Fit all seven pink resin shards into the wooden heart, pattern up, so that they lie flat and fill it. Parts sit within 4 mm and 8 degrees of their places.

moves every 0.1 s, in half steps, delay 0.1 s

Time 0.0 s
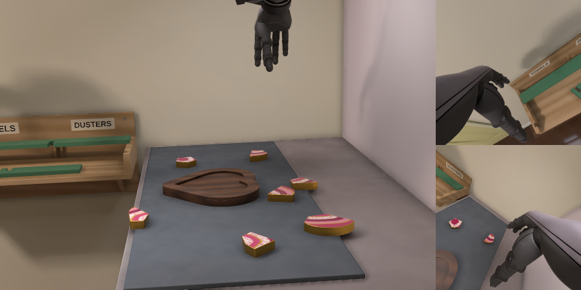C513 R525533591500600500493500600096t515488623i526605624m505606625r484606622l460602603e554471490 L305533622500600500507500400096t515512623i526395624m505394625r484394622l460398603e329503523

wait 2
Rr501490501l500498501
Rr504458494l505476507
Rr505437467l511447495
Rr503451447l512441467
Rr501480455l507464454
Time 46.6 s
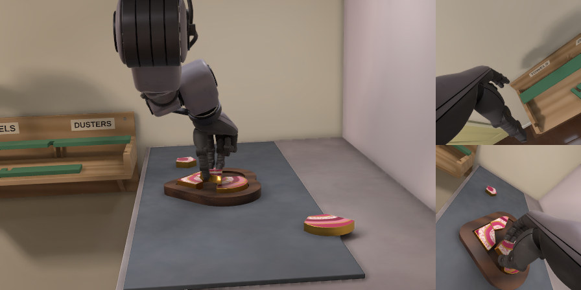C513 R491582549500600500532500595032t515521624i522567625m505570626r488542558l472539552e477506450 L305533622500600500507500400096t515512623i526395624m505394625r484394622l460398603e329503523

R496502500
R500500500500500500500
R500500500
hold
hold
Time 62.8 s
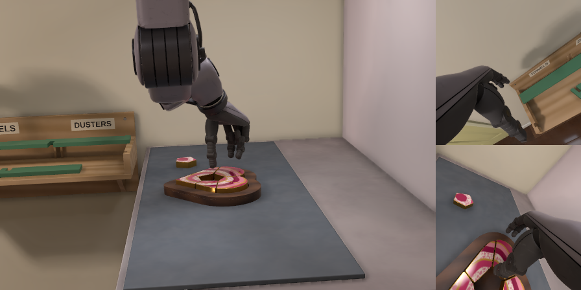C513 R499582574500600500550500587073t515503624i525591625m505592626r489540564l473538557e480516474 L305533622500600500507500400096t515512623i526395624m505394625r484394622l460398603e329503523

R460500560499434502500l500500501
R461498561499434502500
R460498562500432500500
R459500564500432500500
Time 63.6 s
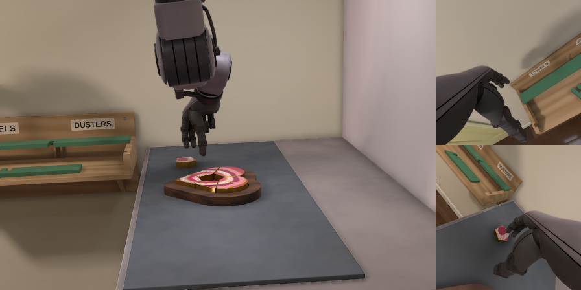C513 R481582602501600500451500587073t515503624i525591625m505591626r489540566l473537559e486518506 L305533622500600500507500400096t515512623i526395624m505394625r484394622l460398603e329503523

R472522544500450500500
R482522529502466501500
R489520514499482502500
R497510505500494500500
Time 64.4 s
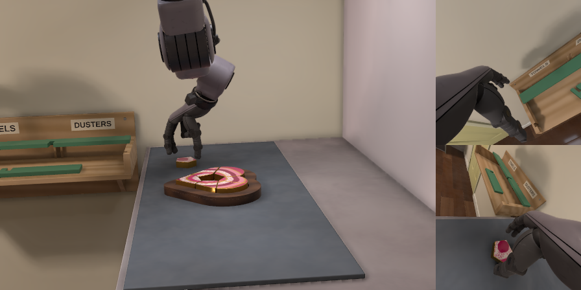C513 R475587611500600500425500566073t515503624i525591625m505591626r489540566l473537559e485515521 L305533622500600500507500400096t515512623i526395624m505394625r484394622l460398603e329503523

hold
hold
hold
R500510500t500503500i500497500m500497500
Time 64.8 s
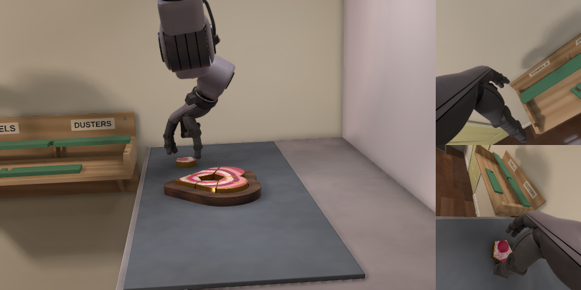C513 R475587611500600500425500566073t515503624i525591625m505591626r489540566l473537559e485515521 L305533622500600500507500400096t515512623i526395624m505394625r484394622l460398603e329503523

R500520500t500506500i499494500m500494500
R500520500t500509500i499491500m500491500
R500514500t500511500i499490500m500490500
R500508500t500511500i499489500m500489500
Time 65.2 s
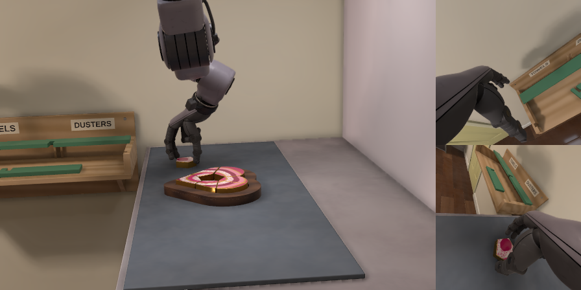C513 R475590611500600500425500566058t515510624i524583625m505583626r489540566l473537559e485515522 L305533622500600500507500400096t515512623i526395624m505394625r484394622l460398603e329503523

R500506500t500510500i499489500m500489500
Rt500508500i500495500m500494500
Rt500501499i500499499m500499499
Rt500506499i500498499m500498498r500500498l500500498
Rr500500497
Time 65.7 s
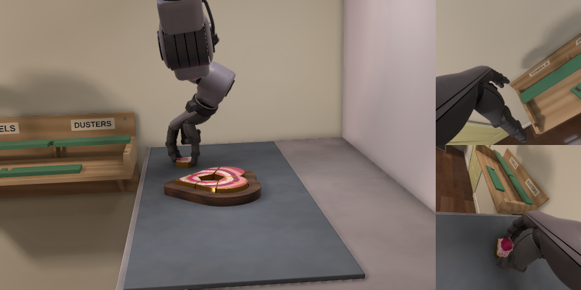C513 R475591611500600500425500566044t515516624i523575625m505576625r489540565l473537559e485515523 L305533622500600500507500400096t515512623i526395624m505394625r484394622l460398603e329503523

Rt500507499i500496500m500496499r500500497l500500497
Rr500500497
Rr500500497l500500498
Rr500500497l500500498
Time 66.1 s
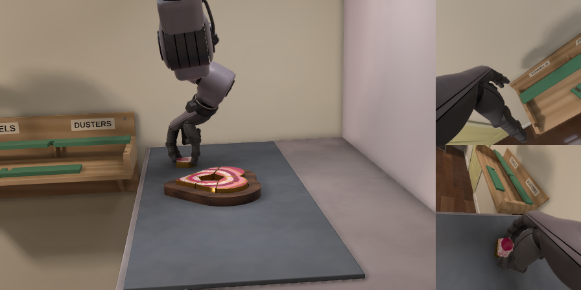C513 R475591611500600500425500566044t515517624i523575625m505576625r489540562l473537556e485515523 L305533622500600500507500400096t515512623i526395624m505394625r484394622l460398603e329503523

hold
Rr500501498l500501498
R500498500
R500486500
R501472498r500501499l500501499
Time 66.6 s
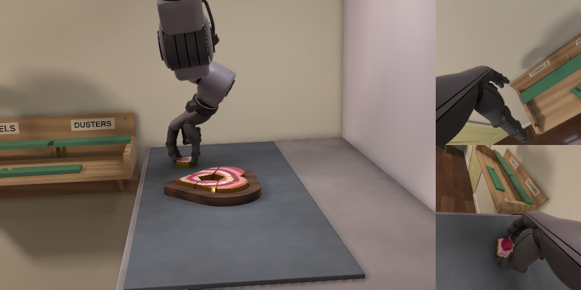C513 R475590611500600500425500566044t515517624i523575625m505576625r488541558l473538553e485515522 L305533622500600500507500400096t515512623i526395624m505394625r484394622l460398603e329503523

R503460488500498500500
R507456474500496500500
R516468453500494500500
R522480436500490500500
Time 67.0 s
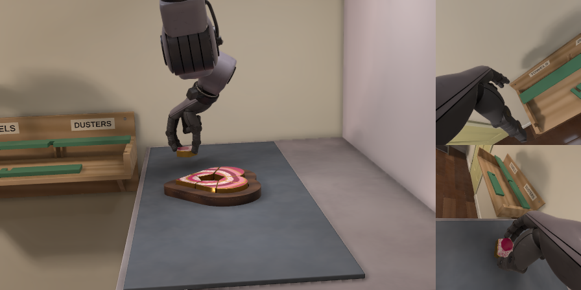C513 R476582607500600500423500564044t515517624i523575625m505576625r488542557l472539552e487516517 L305533622500600500507500400096t515512623i526395624m505394625r484394622l460398603e329503523

R527492420499488502500
R529498409499488502500
R531502403500486500500
R531502406500486500500
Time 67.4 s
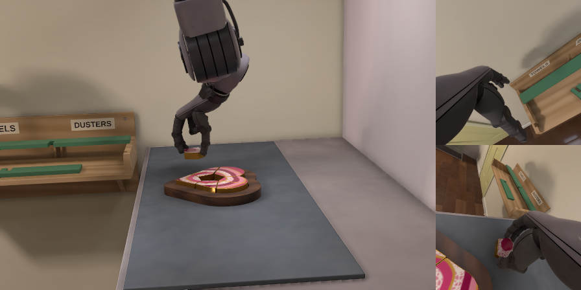C513 R483581586500600501417500556044t515517624i523575625m505576625r488542557l472539552e498516496 L305533622500600500507500400096t515512623i526395624m505394625r484394622l460398603e329503523

R530500408499486502500
R531502406497486501500
R529504414497488501500
R524506425500490500500
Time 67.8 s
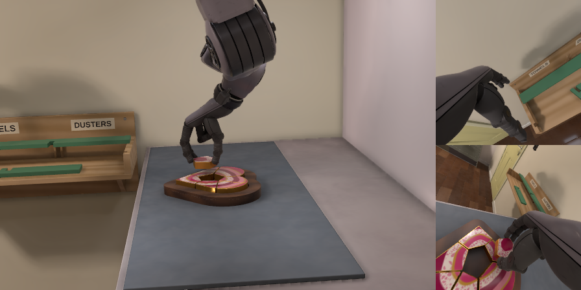C513 R489581566500600500412500547044t515517624i523575625m505576625r488542557l472539552e511510480 L305533622500600500507500400096t515512623i526395624m505394625r484394622l460398603e329503523

R518508445500492500500
R510506469
R505502489499498502500
R502502494
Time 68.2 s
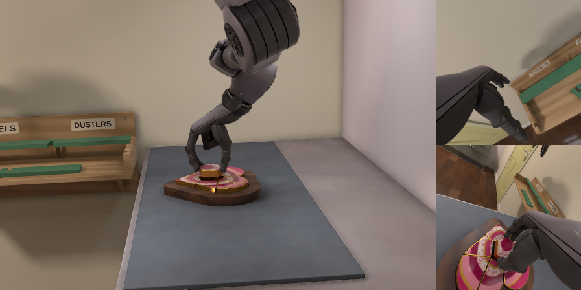C513 R492582558500600500410500544044t515517624i523575625m505576625r488542557l472539552e515507474 L305533622500600500507500400096t515512623i526395624m505394625r484394622l460398603e329503523

Rt502507499
hold
hold
hold
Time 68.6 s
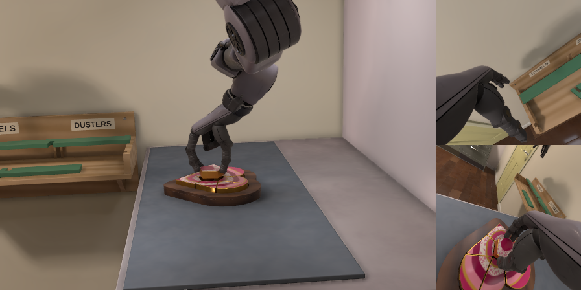C513 R492582557500600500410500544044t516517624i523575626m505576625r488542557l472539552e516506474 L305533622500600500507500400096t515512623i526395624m505394625r484394622l460398603e329503523

hold
R499502502500498500500t499507500
R498502503
R498502503
R500504500
